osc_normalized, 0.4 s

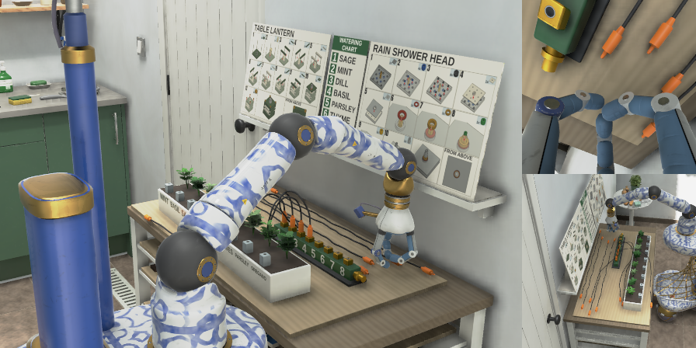R 636 76 904, -4 1 -100, 100 0 -4, 4, tips 0 -15 140, 7 -3 122, -7 -2 122. Base. Camera -423 -1028 1623, 50 81 -31, 85 -53 0

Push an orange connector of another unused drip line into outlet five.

[-0.027, 0.001, -0.012, -0.058, 0.011, 0.007, 0.87, 0.000, -0.005, -0.041, 0.120, 0.059, 0.129, -0.112, 0.058, 0.127, 0.000, 0.000, 0.000]
